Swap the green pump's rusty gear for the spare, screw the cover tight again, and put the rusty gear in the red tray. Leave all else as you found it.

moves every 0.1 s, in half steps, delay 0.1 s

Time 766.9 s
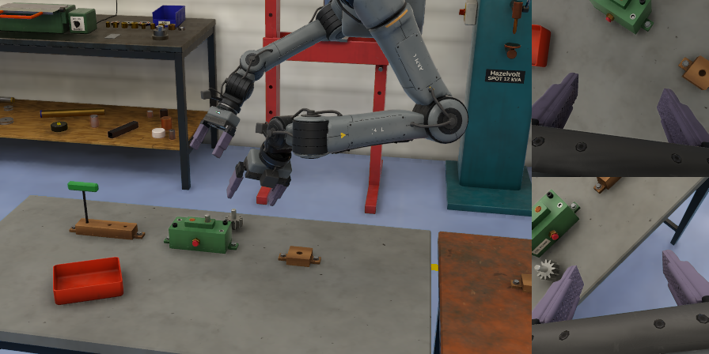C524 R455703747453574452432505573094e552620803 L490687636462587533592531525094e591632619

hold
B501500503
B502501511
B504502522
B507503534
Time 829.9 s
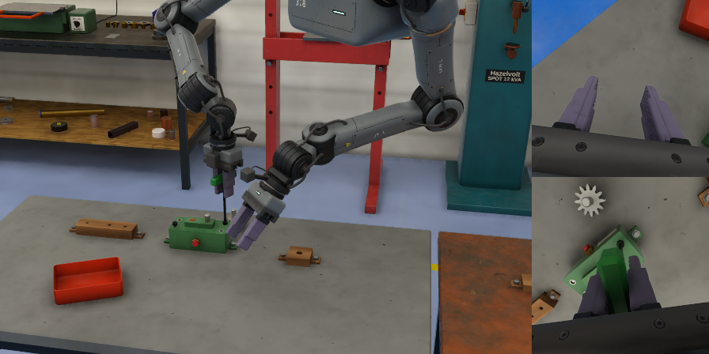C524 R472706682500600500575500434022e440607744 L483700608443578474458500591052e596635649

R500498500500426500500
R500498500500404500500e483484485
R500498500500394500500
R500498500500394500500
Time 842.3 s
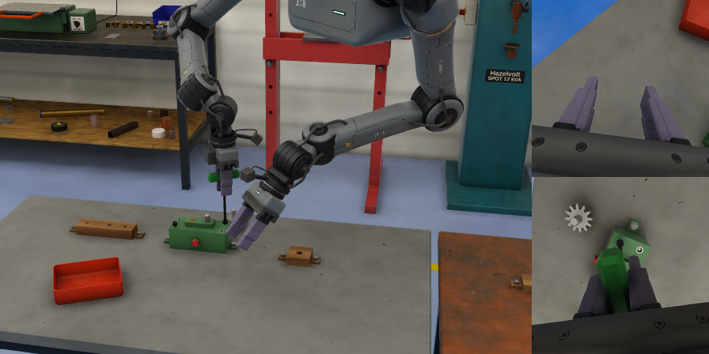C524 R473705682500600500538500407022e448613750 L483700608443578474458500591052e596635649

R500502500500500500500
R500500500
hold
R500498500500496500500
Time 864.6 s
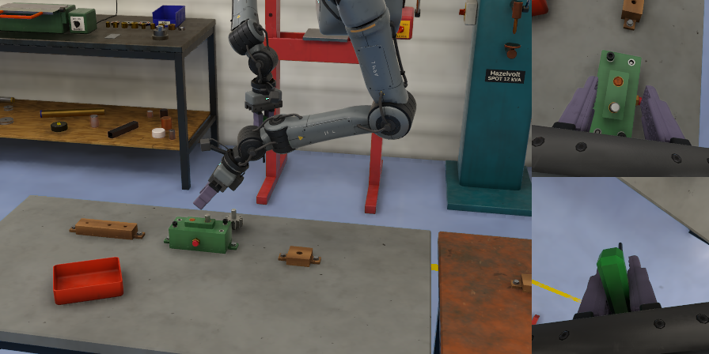C524 R498690745500600500413500450022e485583809 L457711680438578512519500598052e571638645

L485552505e468510499
L489548503
L493540500
L497530501
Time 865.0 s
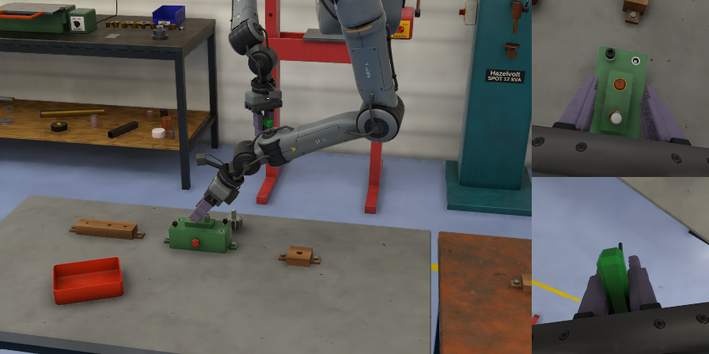C524 R498690745500600500413500450022e485583809 L454721681438578512519500598052e564640645

L500522500
L500512500
hold
L500500500
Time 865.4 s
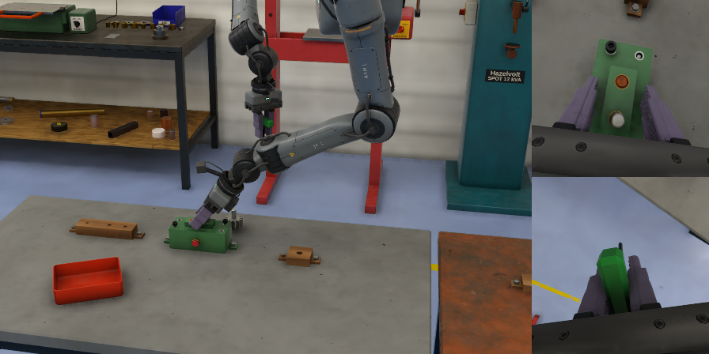C524 R498690745500600500413500450022e485583809 L454725681438578513519500598052e562641646

hold
L501500498498500499460
L500500500498500499460
L499500502500500500460
hold
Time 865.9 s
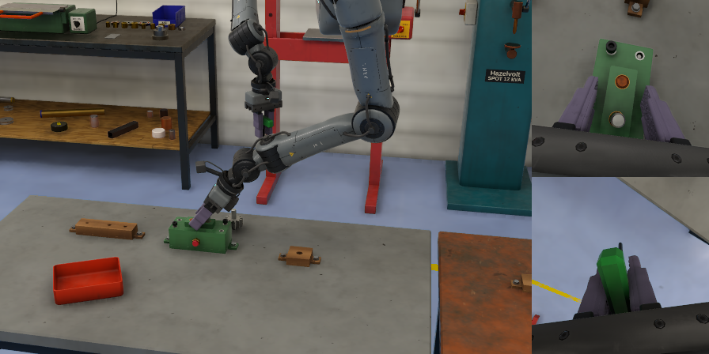C524 R498690745500600500413500450022e485583809 L454725681439578512519500598045e562641646

L501500498500500500462
hold
L500498500
L500490500
L500480500
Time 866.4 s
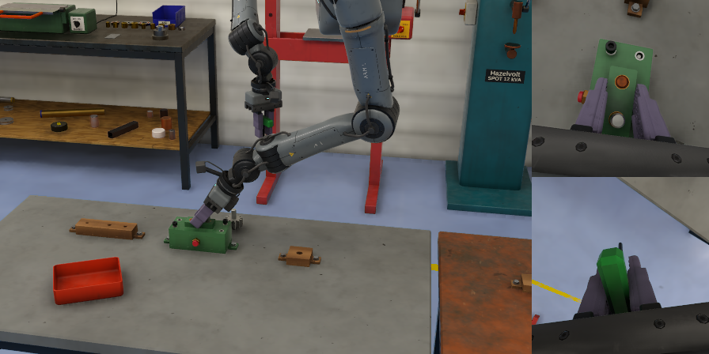C524 R498690745500600500413500450022e485583809 L454725681438578512519500598032e562641646

L500468500
L500458500e517496491
L502444501
L501436498
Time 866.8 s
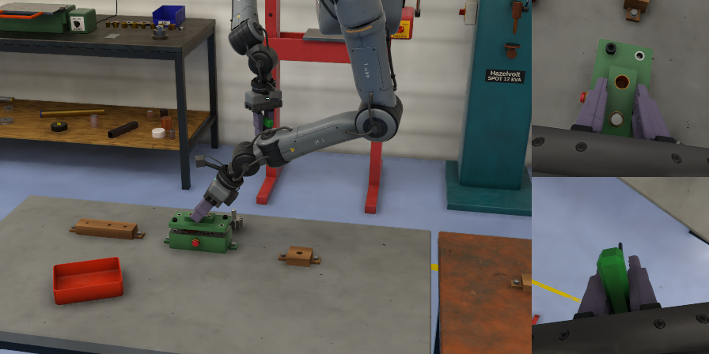C524 R498690745500600500413500450022e485583809 L454720681439578512519500598032e564640645

L497438489
L491442472
L485460442e517496494
L481482419e511498493
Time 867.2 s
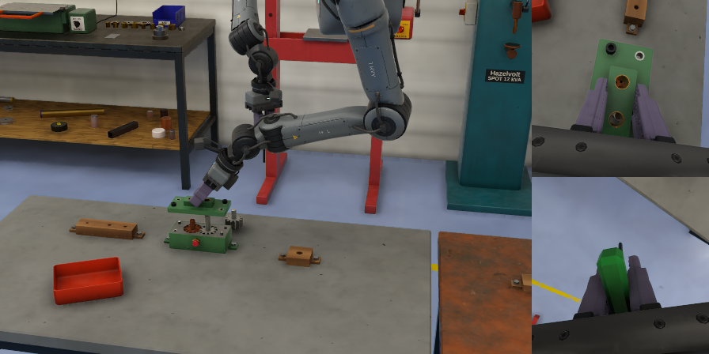C524 R498690745500600500413500450022e485583809 L454708678439578512519500598032e569639645

L481496407e504498500
L482506410e497502493
L486532434
L491558457499500502500e478508498
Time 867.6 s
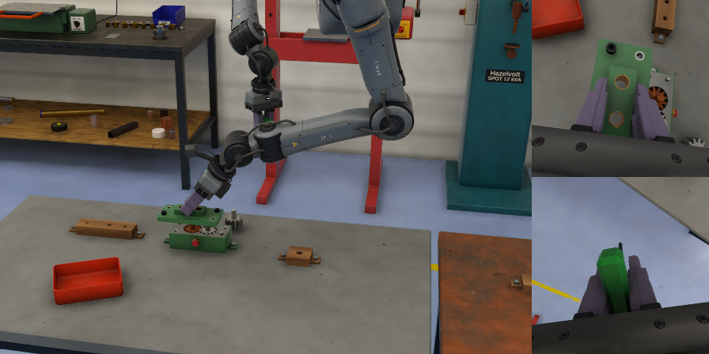C524 R498690745500600500413500450022e485583809 L450707659439578512520500598032e570639644

L497572482e471506518
L499576497
L502574501
L501566498
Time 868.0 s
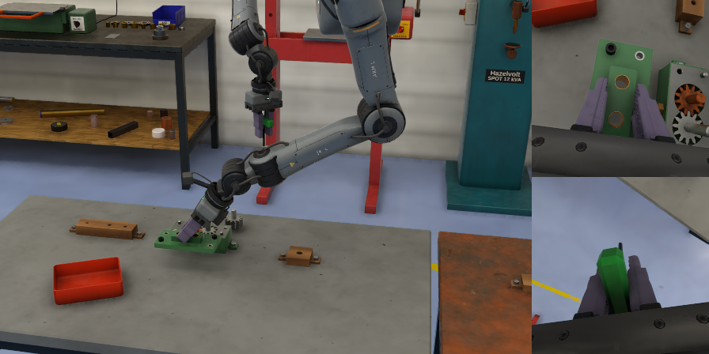C524 R498690745500600500413500450022e485583809 L448723654438578512520500598032e563641644

L500546500
L499528502
L500516500
L501508498
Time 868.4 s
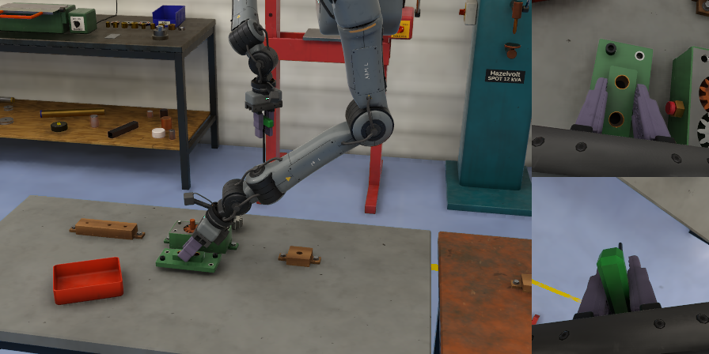C524 R498690745500600500413500450022e485583809 L448735654438578512520500598032e557642644

L501502498
hold
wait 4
L497496501
hold
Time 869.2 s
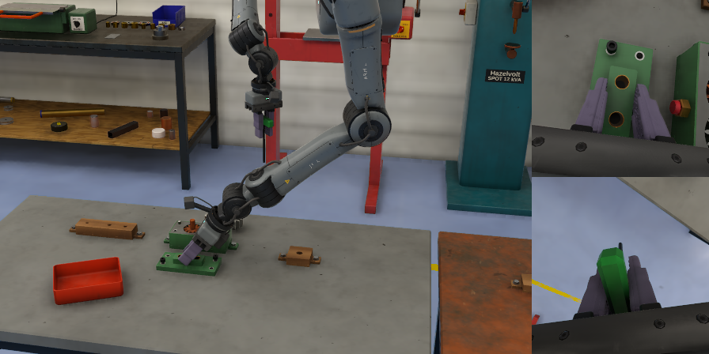C524 R498690745500600500413500450022e485583809 L448737653439578512520500598032e556642644

hold
hold
L500500500500500500520
hold
hold
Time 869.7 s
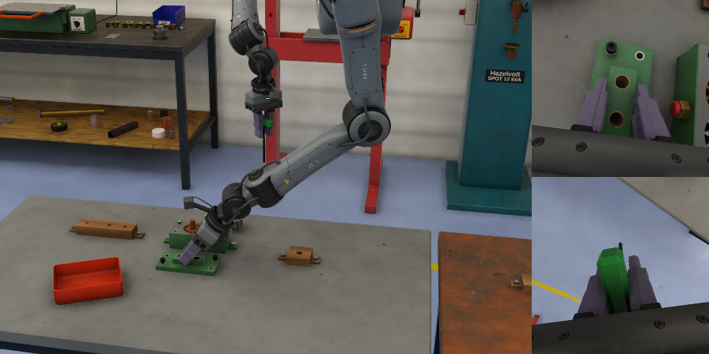C524 R498690745500600500413500450022e485583809 L448737654439578512520500598032e556642644

L501500498
hold
hold
L500498500
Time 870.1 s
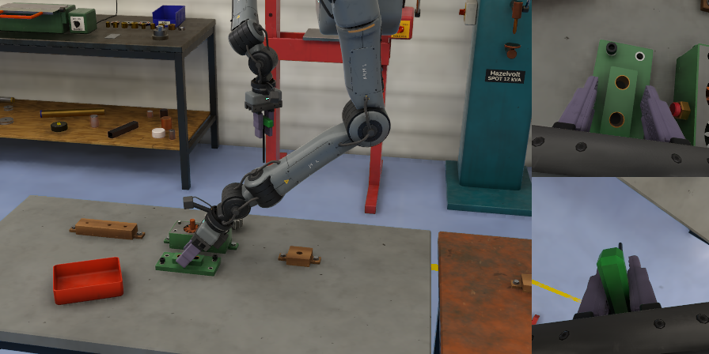C524 R498690745500600500413500450022e485583809 L448737654438578512520500598052e556642644

L500484500
L502466501e522496499
L502444501e532494501
L499424502e538490506
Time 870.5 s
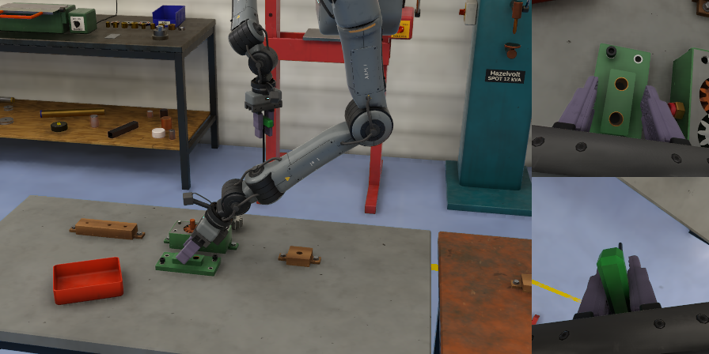C524 R498690745500600500413500450022e485583809 L448733654438578512520500598052e558642644

L500418516e535490504
L501426533499500497500e525492501
L501450557498500492500e506498501
L501476580499500490500e488504504
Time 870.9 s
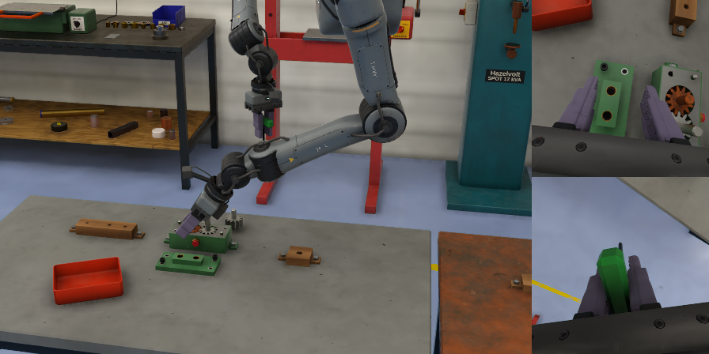C524 R498690745500600500413500450022e485583809 L448716657439579512520500598052e566640645

L502494590499500490500e474506505
L505504589497500489500e465506507
L503506569496500491500e467508504
L501504545499500495500e476506505
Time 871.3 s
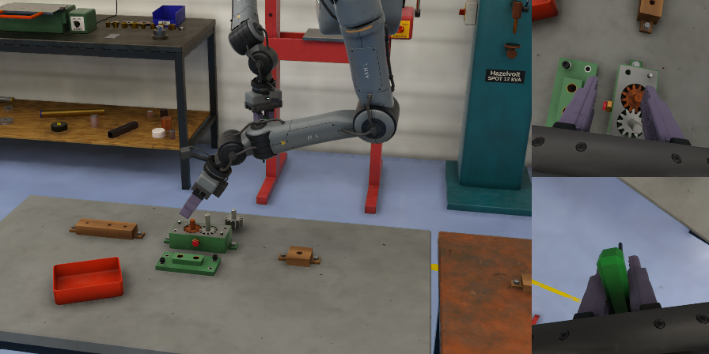C524 R498690745500600500413500450022e485583809 L449713676446583511520500598052e561641646

L502502520
hold
hold
hold
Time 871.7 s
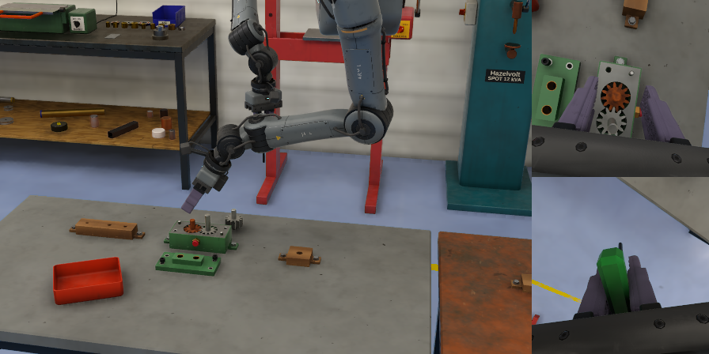C524 R498690745500600500413500450022e485583809 L449714682448585510520500598052e558642646

L500512500500500500476
L500526500
L500538500
L501544498
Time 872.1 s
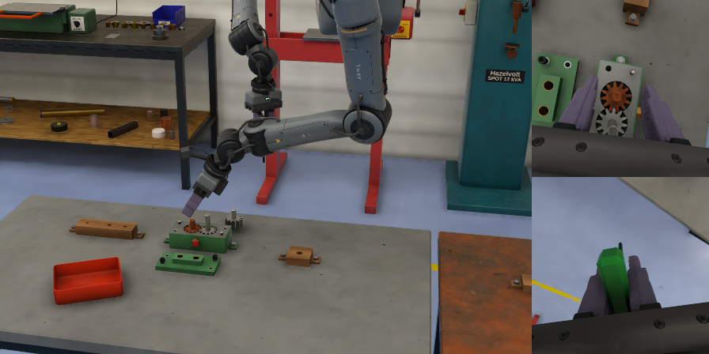C524 R498690745500600500413500450022e485583809 L449718682448585510520500598052e557642647

L500540500
L498534499
L500526500e486502496
L502520501e490502494
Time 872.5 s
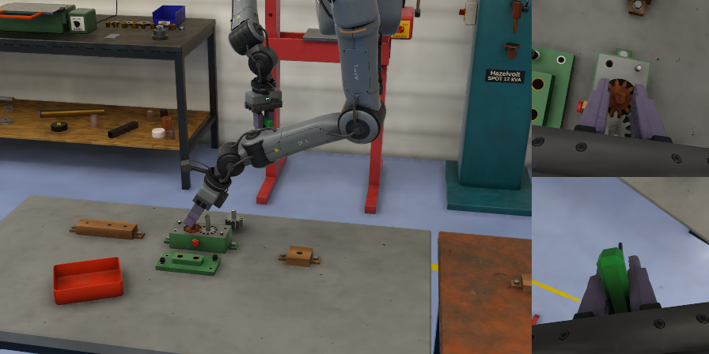C524 R498690745500600500413500450022e485583809 L449727682448585510520500598028e554642648

L500512500
hold
hold
hold
L500500500500500500472
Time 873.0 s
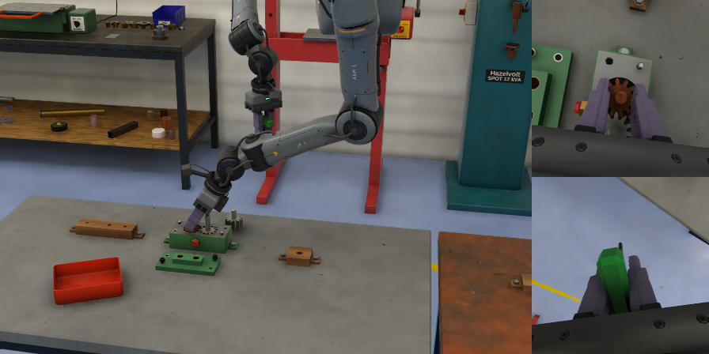C524 R498690745500600500413500450022e485583809 L449729682448585510520500598028e553642647

hold
hold
hold
hold
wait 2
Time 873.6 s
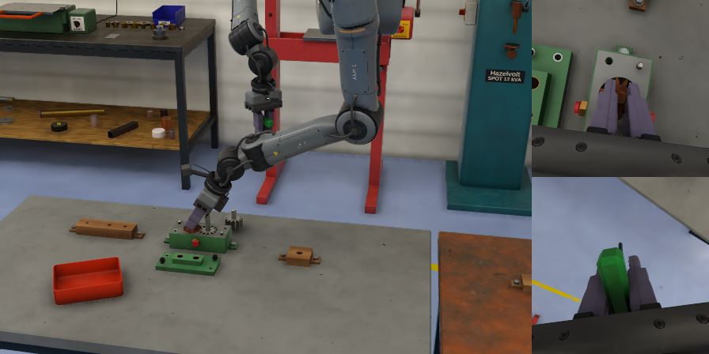C524 R498690745500600500413500450022e485583809 L449729682448585510520500598013e553642647

hold
L500494500
L500484500
L500472500
L500464500
L501456498
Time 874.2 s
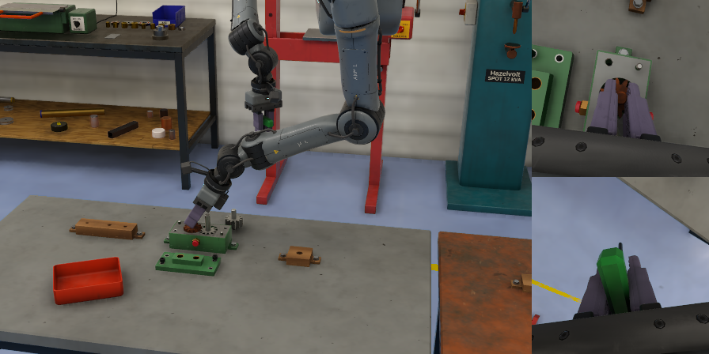C524 R498690745500600500413500450022e485583809 L449726682448585510520500598013e554642647

L498442499
L495434497e515500490
L489428491e507502488
L471440471e493504489
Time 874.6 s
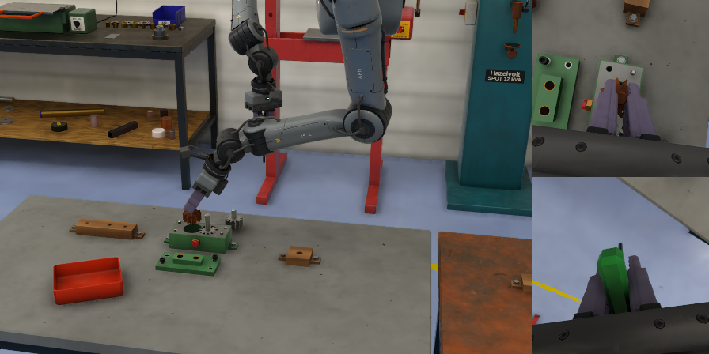C524 R498690745500600500413500450022e485583809 L449715682448585510520500598013e558642647

L445468448e472504500
L424490432
L422500428e447506508
L423504426
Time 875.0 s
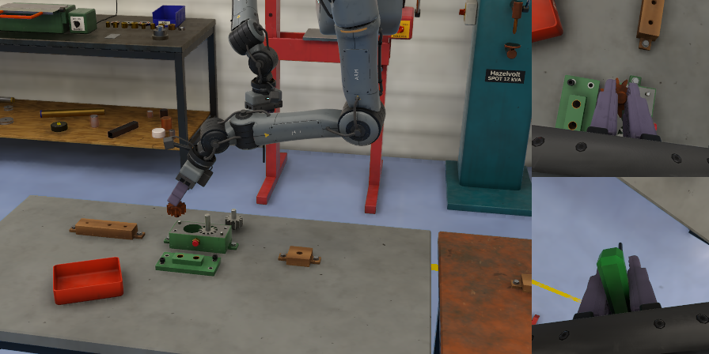C524 R498690745500600500413500450022e485583809 L438707671448585510520500598013e552642646

L423504426
L421504425
L423504426e423496501
L423504426e420492497
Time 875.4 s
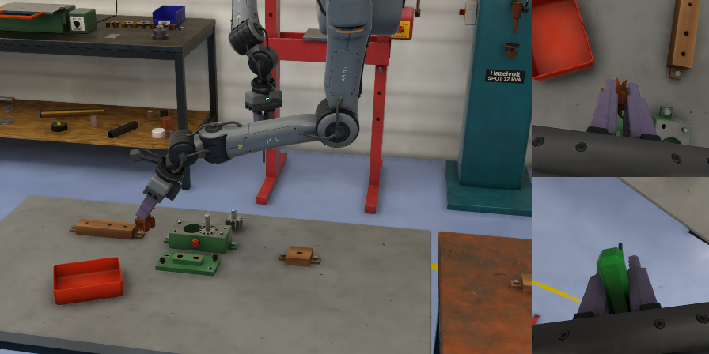C524 R498690745500600500413500450022e485583809 L421708655448585510520500598013e538643645

L422504428e417490483
L426510428e414486484
L434522435e416480480
L452530455e433482479
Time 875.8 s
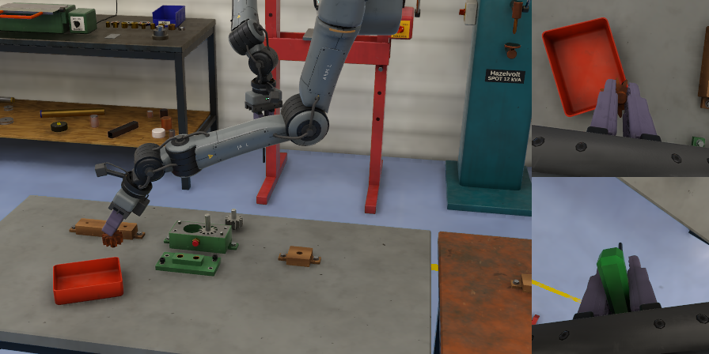C524 R498690745500600500413500450022e485583809 L404711638448585510520500598013e519641643

L478532475e458488492
L497528493e480494502
Le493498503
L500500500
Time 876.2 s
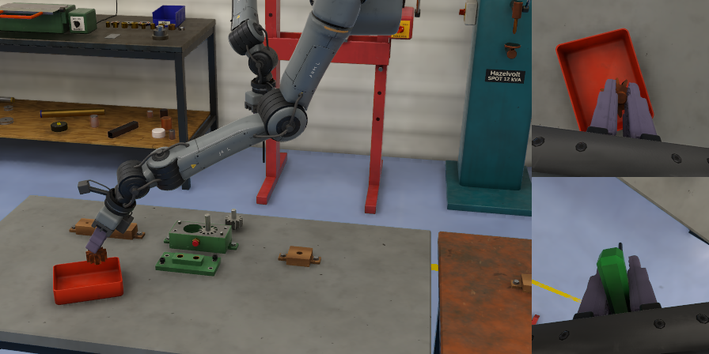C524 R498690745500600500413500450022e485583809 L397718632448585510520500598013e508637641

hold
hold
L500512500
L500526500
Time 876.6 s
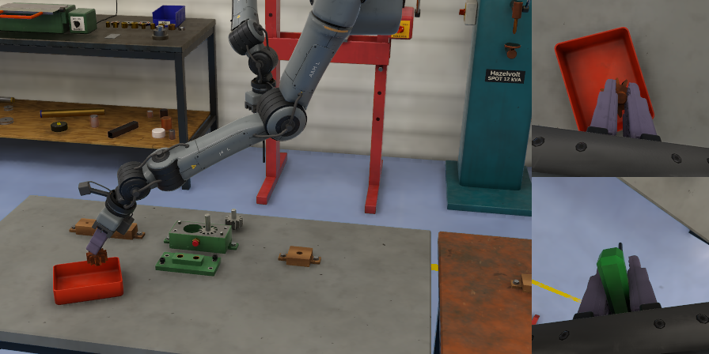C524 R498690745500600500413500450022e485583809 L397718632448585510520500598013e508637641

L500538500
L500542500
L500532500
L500520500
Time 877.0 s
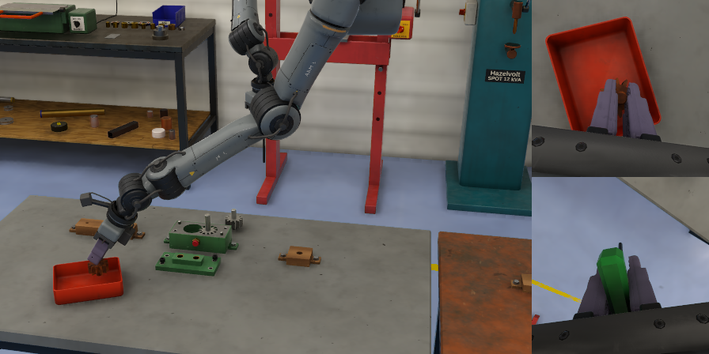C524 R498690745500600500413500450022e485583809 L397726632448585510520500598013e504636639

L500514500
L499510497
hold
hold
